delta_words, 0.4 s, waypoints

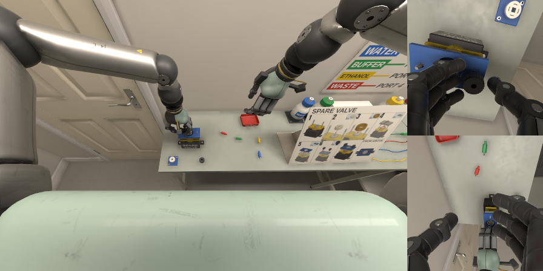R 176 366 345, -24 95 20, -3 19 -98, 44, tips 0 -32 145, 23 30 146, 0 30 146, -23 30 146. L -110 542 339, -1 100 -1, -99 -1 -16, 34, tips 0 25 145, 23 -21 146, 0 -27 147, -23 -21 146. Base. Head 0 60. Camera 680, 0 87 50, 100 0 0

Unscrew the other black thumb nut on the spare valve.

R right 0 open 1t500500500i500500500m500500500r500500500 L right 0 cw 51 open 1t500502500i500497501m500501500r500496501 B500500500 E499499
